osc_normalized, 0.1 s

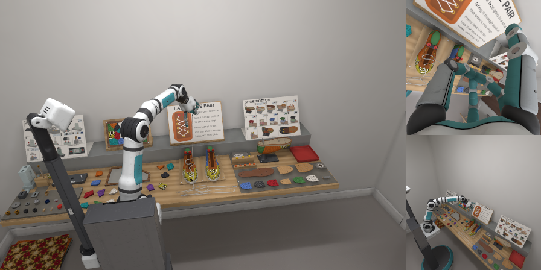R 652 -339 457, 49 -34 -80, -39 -91 14, 0, tips 0 -7 133, 89 -29 146, 5 6 133, -6 7 134, -91 -30 145. Base. Camera -833 -279 1203, 85 -6 -53, -10 -99 -5

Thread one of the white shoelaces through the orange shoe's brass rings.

[0.009, -0.005, -0.083, -0.056, 0.104, 0.153, 0.99, 0.000, 0.000, 0.000, 0.000, 0.000, 0.000, 0.000, 0.000, 0.000, 0.000, 0.000, 0.000, 0.000, 0.000, 0.000, 0.000, 0.000, 0.000]
